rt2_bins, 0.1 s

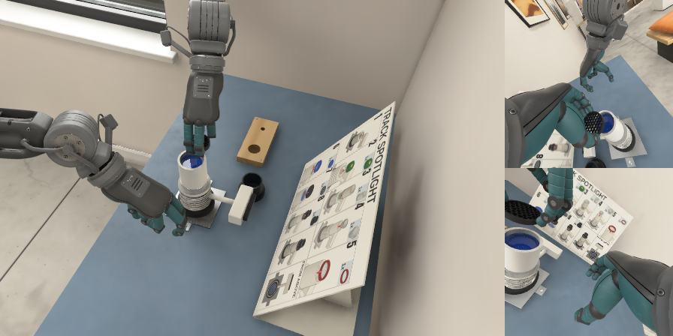R 542 -267 143, 1 0 -100, 97 23 1, 70, tips 15 4 124, 24 89 125, 6 89 125, -10 40 66. L 520 -106 210, 0 1 -100, -49 87 1, 42, tips 15 -18 124, 24 -76 125, 6 -75 125, -10 -42 56. Base. Camera 893 -536 788, -32 56 -76, 84 54 4

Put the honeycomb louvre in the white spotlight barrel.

0 128 128 128 128 128 128 68 128 128 128 128 128 128 128 128 128 128 128 128 127 126 125 128 129 128 183 128 128 128 128 128 128 128 128 128 128 128 128 128 128 128
